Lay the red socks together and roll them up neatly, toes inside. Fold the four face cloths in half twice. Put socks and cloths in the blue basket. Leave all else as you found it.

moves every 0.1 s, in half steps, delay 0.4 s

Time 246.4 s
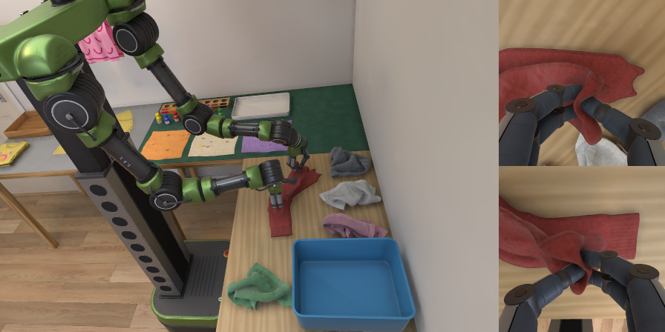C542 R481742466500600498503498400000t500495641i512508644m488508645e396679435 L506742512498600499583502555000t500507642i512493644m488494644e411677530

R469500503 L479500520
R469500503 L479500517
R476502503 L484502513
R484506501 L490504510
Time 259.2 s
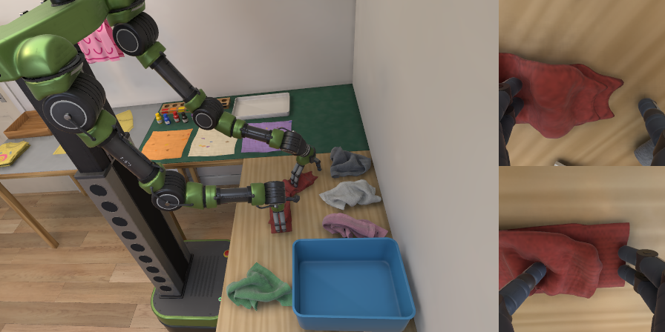C542 R481759459500600498503498400078t500452646i512547647m488547647e400679434 L515760517498600499583502555125t500571645i512429646m488429647e423671528

R497490500 L500494500t500496500i500504500m500504500
R497484500 L497488500t500495501i500504501m500503501
R497480500 L497482500t500487503i500510502m500509502
R497478500 L497476500t500496500i500505500m500504500
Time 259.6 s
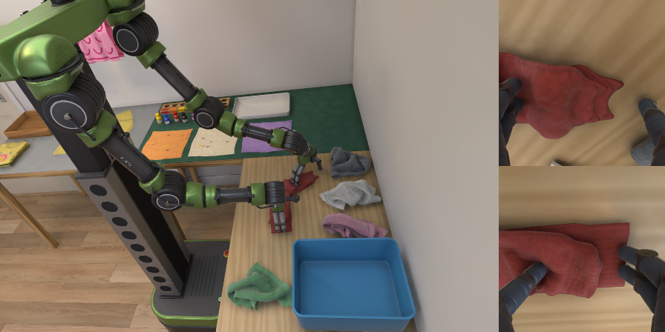C542 R481759459500600498503498400078t500452646i512547647m488547647e400679434 L516760517498600499583502555125t500571645i512429646m488429647e424671529

R498480499 L497472500t500498499m500507499
R498480499 L497472500t500500498i500502499m500501499
R500480500 L497472500t500498499i500503499m500505499
R497478500 L498474499t500496500i500504500
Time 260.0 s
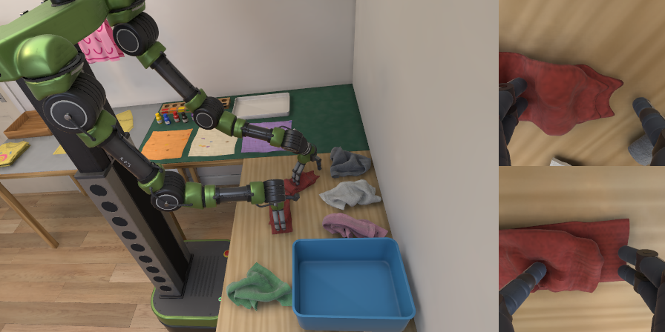C542 R481757459500600498503498400078t500452646i512547647m488547647e399679434 L516758518498600499583502555111t500563647i512436648m488435648e423671529

R499478502 L498474499t500492500i500508500m500507500
R498478499 L497474500t500495500i500505500
R498478499 L497476500t500495500i500505500m500505500
L497484500t500496500i500504500m500504500
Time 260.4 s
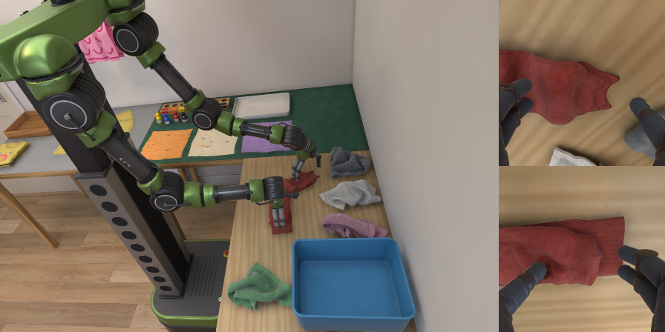C542 R481754459500600498503498400078t500452646i512547647m488547647e398679434 L516753518499600499583502555104t500561645i512440647m488440647e421672529

Lt500497500i500502500m500501500
Lt500489500i500508500m500507500
Lt500499500i500502500m500502500
Lt500492500i500507500m500507500
